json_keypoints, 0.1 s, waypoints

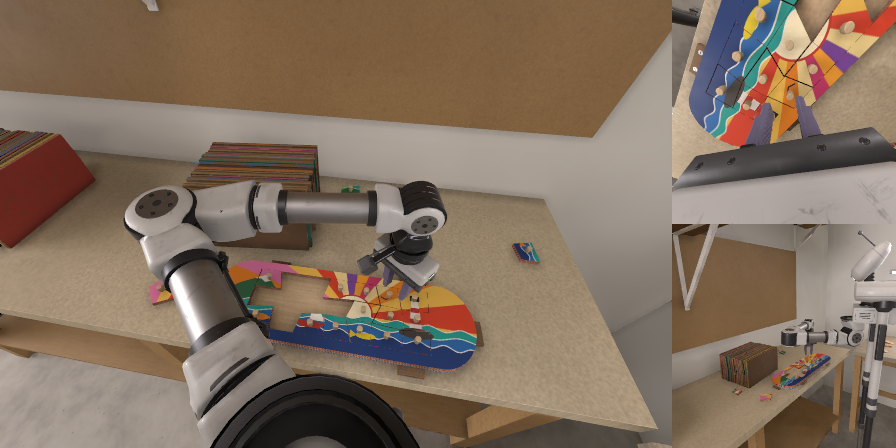R 526 -188 78, 0 1 -100, 86 51 0, 32. Base. Head -10 47. Camera 248 -14 595, 67 -12 -73, -17 -98 0
{"arm": {"points": [526.4, -189.5, 198.1, 503.4, -201.6, 78.1, 548.2, -174.8, 78.2]}, "base": [0.0, 0.0, 0.000], "head": [-0.174, 0.820]}

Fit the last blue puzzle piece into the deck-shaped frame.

{"arm": {"points": [543.9, -281.1, 198.7, 522.5, -293.8, 78.5, 566.9, -266.5, 79.0]}, "base": [0.0, -0.1, 0.000], "head": [-0.172, 0.820]}
